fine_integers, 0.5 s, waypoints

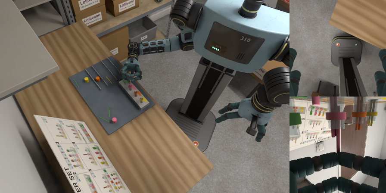R 306 -369 123, 91 42 0, -42 91 0, 0, tips 19 -5 108, 19 6 109, -19 5 108, -19 -5 108. L 434 127 370, 0 0 -100, 0 -100 0, 112, tips 19 66 131, 19 -66 131, -19 -66 131, -19 66 131. Base. Camera 830 -38 965, -48 -22 -85, -48 88 4
30555,-36913,12258,-3418,15447,3453,0,1857,-470,10848,1857,557,10946,-1857,455,10786,-1857,-508,10786,43381,12675,37041,-31416,-10,30,11170,1856,6611,13104,1857,-6610,13103,-1857,-6609,13103,-1857,6615,13100,0,0,0

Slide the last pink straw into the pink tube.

30606,-36903,10908,-3424,15462,3446,0,1857,430,10090,1857,-1143,9146,-1857,-1036,9484,-1857,988,9483,43394,12624,37041,-31415,-8,16,11170,1856,6611,13104,1857,-6610,13103,-1857,-6609,13103,-1857,6615,13100,29,13,-4
